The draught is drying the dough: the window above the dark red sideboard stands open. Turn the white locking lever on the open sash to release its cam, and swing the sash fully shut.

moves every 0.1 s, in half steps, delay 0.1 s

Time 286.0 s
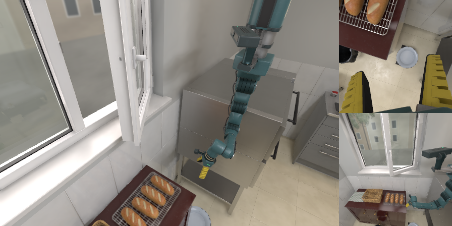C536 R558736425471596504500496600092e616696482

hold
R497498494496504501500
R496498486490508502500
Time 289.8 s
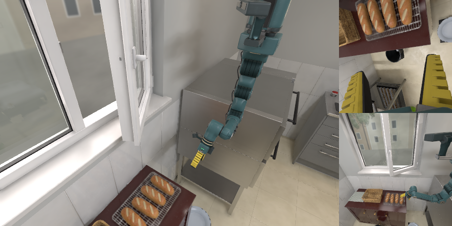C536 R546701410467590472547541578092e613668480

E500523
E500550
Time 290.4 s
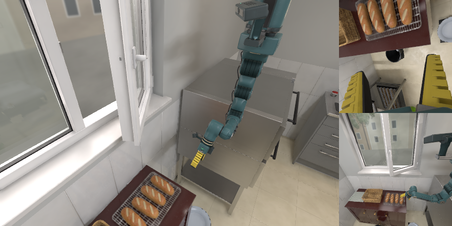C536 R546701410467590472547541578092e613668480

hold
hold
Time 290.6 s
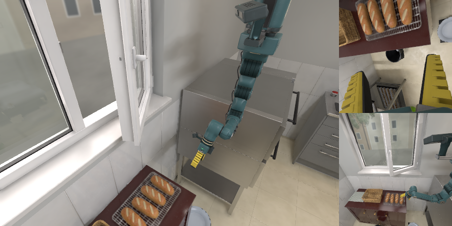C536 R546701410467590472547541578092e613668480

hold
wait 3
B506500500
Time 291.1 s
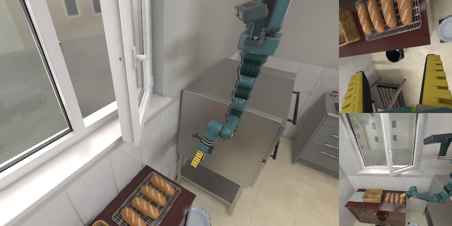C536 R546701410467590472547541578092e613668480

B517500500
B529500500
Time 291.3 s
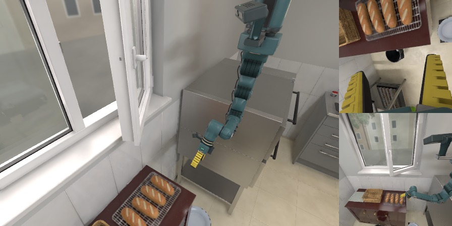C536 R546701409467590472547541578092e611668478

B540500500
B550500500
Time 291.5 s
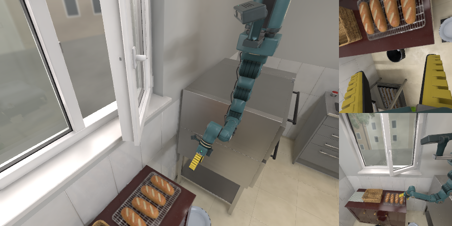C536 R542701402467590472547542578092e607668471

B557500499
B562501499
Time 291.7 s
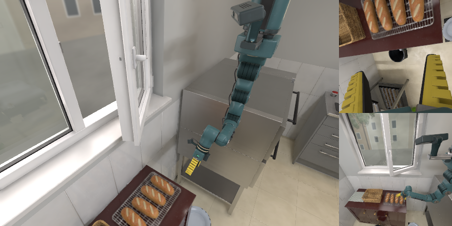C536 R535701393467590472547542578092e600668460

B563501500
B562500500
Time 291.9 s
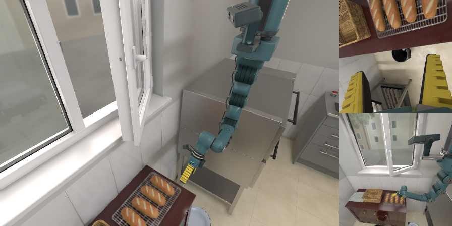C536 R527701381467590472547542578092e592668448

B558500500
B552500500
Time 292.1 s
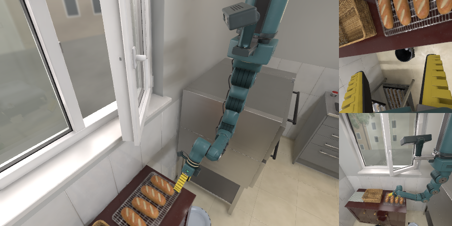C536 R520701370467590472547542578092e585668437

B543500500
B533500499
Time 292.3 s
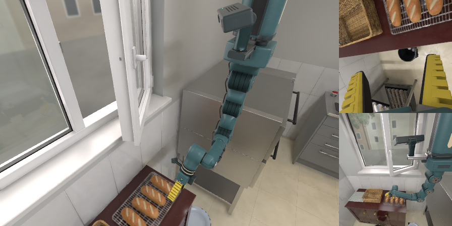C536 R513701360467590472547542578092e579668429

B521500500
B509501500
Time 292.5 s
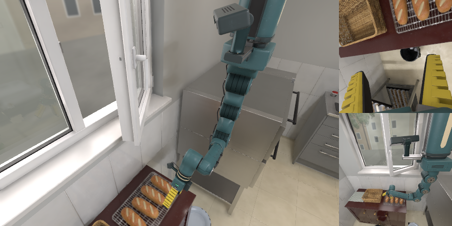C536 R510701355467590472547541578092e576668424

hold
hold
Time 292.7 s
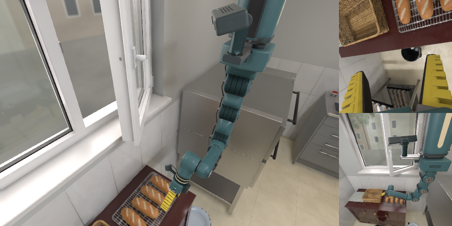C536 R509701353467590472547541578092e576668424

hold
hold
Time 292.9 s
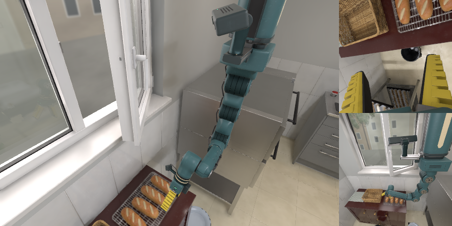C536 R510701354467590472547541578092e576668424

hold
R500488500496506503500
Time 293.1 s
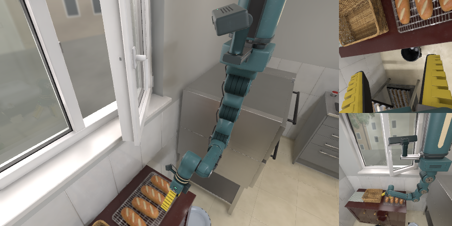C536 R510701354467590472547541578092e576668424

R500474500495514505500
R498460502491522509500
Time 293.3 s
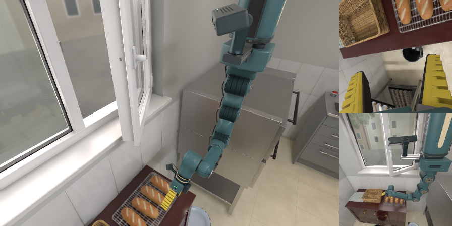C536 R510698354464589472550544574092e577668425

R497450505488528512500
R499448508486532512500
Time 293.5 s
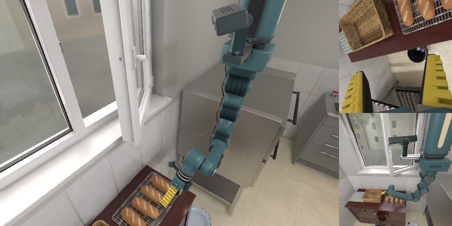C536 R509693355457586472556550567092e578668425

R497446509484532513500
R498444511484530513500
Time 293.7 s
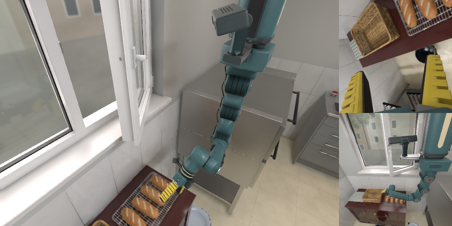C536 R509687356449582473561556556092e579669426

R498446512484528513500
R496448515482528515500
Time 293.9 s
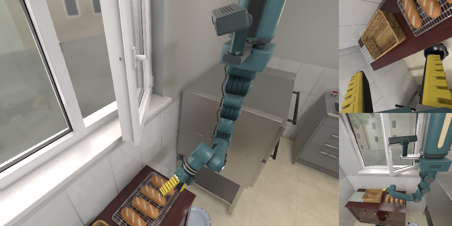C536 R509681357443578473564563545092e580669427

R497448517482528515500
R497446519482528513500
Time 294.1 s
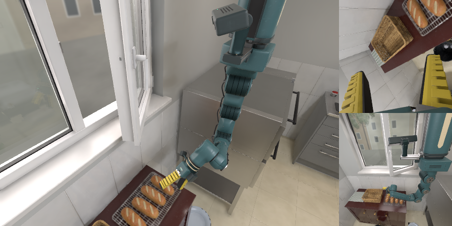C536 R508675359436572475564569534092e581669428

R495446519480526513500
R495448521480526513500
